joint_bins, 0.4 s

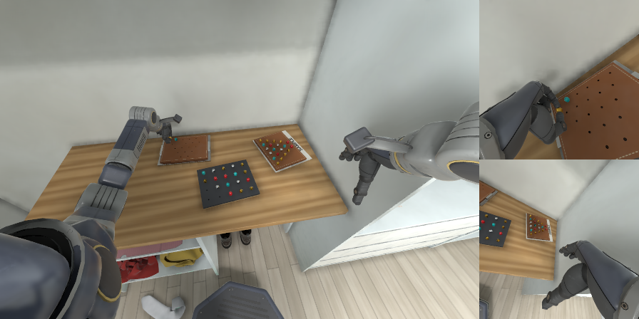R joints 58 94 -56 127 80 -100 64, 390 -180 297, 0 0 -100, 100 2 0, 96, tips 15 -12 123, 21 106 124, 4 106 125, -13 107 122, -28 104 102. L joints 44 58 -46 51 32 -61 11, 656 453 53, 0 -1 -100, -94 -33 1, 2, tips 18 -34 106, 18 -57 108, 6 -45 63, -10 -43 55, -22 -42 50. Torso joints 561. Base. Camera 111 16 620, 65 13 -75, 19 -98 0

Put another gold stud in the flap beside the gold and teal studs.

128 128 128 128 128 128 128 255 128 128 128 128 128 128 128 128 128 128 128 128 128 128 128 123 128 130 111 129 141 123 0 128 128 128 128 128 128 128 128 128 128 128 128 128 128 128 128 128 128 128
